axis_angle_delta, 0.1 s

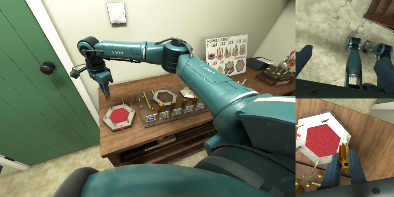R 552 -61 146, 0 0 -100, 94 35 0, 16. L 304 263 233, 1 0 -100, 0 -100 0, 110. Base. Head -29 43. Camera 101 -41 486, 63 -36 -69, -49 -87 0

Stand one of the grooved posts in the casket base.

right position: 0.0 0.0 -0.6; gripper: 0.0
left position: 0.0 0.0 0.0
base: 0.0 0.0 0.0
